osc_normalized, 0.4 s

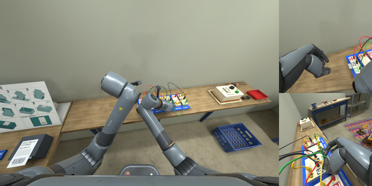R 529 -205 70, 67 -26 -69, -50 -85 -16, 0, tips 16 36 108, 25 56 110, 6 45 63, -14 43 56. L 477 88 215, 5 -14 -99, -91 -41 2, 17, tips 17 -30 124, 25 -64 125, 6 -64 125, -13 -40 66. Base. Head 0 48. Camera 129 0 623, 67 0 -74, 0 -100 0

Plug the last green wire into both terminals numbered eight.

[0.002, -0.001, -0.020, 0.000, 0.000, 0.000, 1.00, 0.000, 0.000, 0.000, 0.000, 0.000, 0.000, 0.000, 0.000, 0.000, 0.000, 0.000, 0.000, 0.000, 0.000, 0.000, 0.000, 0.000, 0.000, 0.63, 0.000, 0.000, 0.000, 0.000, 0.000, 0.000, 0.000, 0.000, 0.000, 0.000, 0.000, 0.000, 0.000, 0.000, 0.000, 0.000, 0.000]
